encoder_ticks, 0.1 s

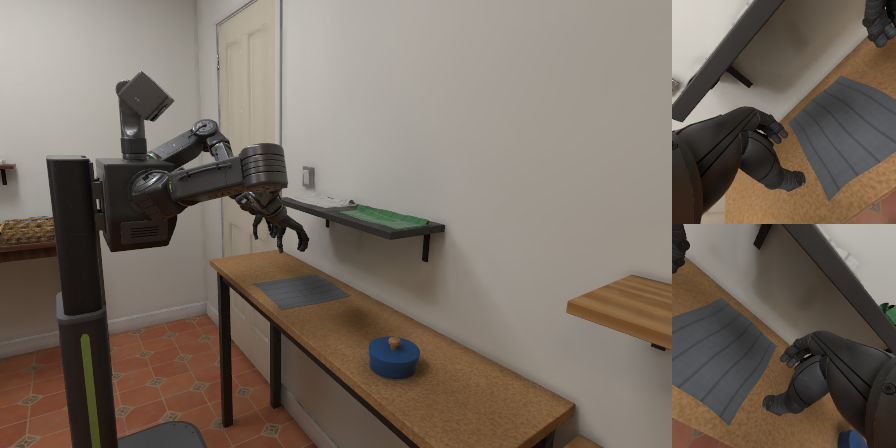R joints 123 57 -129 136 55 -66 90, 446 -198 189, 0 0 -100, 100 -5 0, 50, tips 13 8 104, 17 70 105, 3 70 105, -11 71 102, -23 73 92. L joints 123 13 -123 122 66 -63 113, 446 -9 189, 0 1 -100, -100 6 0, 50, tips 13 -8 104, 18 -70 105, 3 -71 105, -11 -71 102, -24 -72 92. Torso joints 736. Base. Camera -125 -1242 519, 57 80 -20, 82 -57 3
3445,2702,582,3600,2675,1295,3076,50,13,8,104,17,70,105,3,70,105,-11,71,102,-23,73,92,3446,2192,650,3432,2800,1336,3334,50,13,-8,104,18,-70,105,3,-71,105,-11,-71,102,-24,-72,92,736,0,0,2048

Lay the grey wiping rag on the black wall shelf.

3319,2686,605,3545,2575,1318,3097,50,13,7,104,17,71,105,3,70,105,-11,71,102,-23,72,92,3344,2190,634,3377,2710,1329,3334,50,12,-8,104,18,-71,105,3,-71,105,-11,-71,102,-24,-73,92,736,0,0,2048
